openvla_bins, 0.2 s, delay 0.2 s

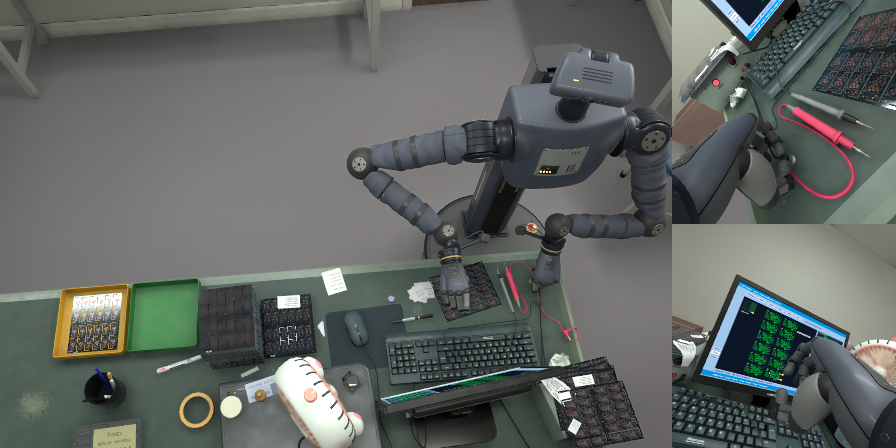R 361 241 1633, 25 91 34, -13 38 -92, 10, tips 18 29 106, 18 64 108, 6 44 74, -10 40 66, -21 39 59. L 620 180 1855, 3 44 90, 17 -89 43, 1, tips 17 -35 105, 19 -57 108, 7 -45 62, -10 -43 56, -22 -41 51. Base. Camera 2531, -3 -44 -90

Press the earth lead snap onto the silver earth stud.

128 128 128 128 128 128 26 128 128 128 128 128 128 128 128 128 128 128 128 128 128 128 128 129 131 128 128 128 1 128 128 128 128 128 128 128 128 128 128 128 128 128 128 128 128 128 128
